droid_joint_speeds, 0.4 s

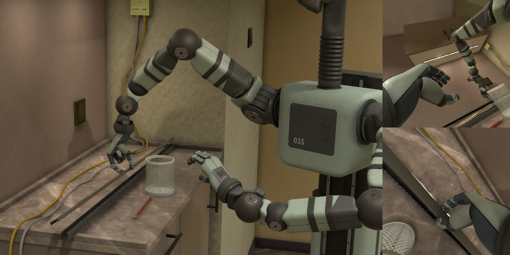R joints 135 22 -62 101 -34 -25 21, 320 -542 57, -23 44 -87, 43 -75 -50, 21, tips 13 23 104, 19 56 105, 6 56 106, -9 34 52. L joints 62 22 88 94 -22 -30 -96, 399 -166 154, -21 -94 -25, -16 29 -94, 36, tips 12 -15 104, 17 -64 105, 3 -63 106, -10 -64 102. Torso joints 699. Camera 1569 872 609, -72 -66 -22, -68 73 2

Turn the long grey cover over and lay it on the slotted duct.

[-0.06, 0.22, 0.09, -0.33, -0.06, -0.40, 0.09, 0.94, 0.002, 0.013, -0.003, 0.000, 0.000, 0.000, 0.000, -0.004, -0.002, 0.001, 0.000, -0.006, 0.00, 0.00, 0.00, 0.00, 0.00, 0.00, 0.00, 0.55, 0.000, 0.000, 0.000, 0.000, 0.000, 0.000, 0.000, 0.000, 0.000, 0.000, 0.000, 0.000, 0.000]
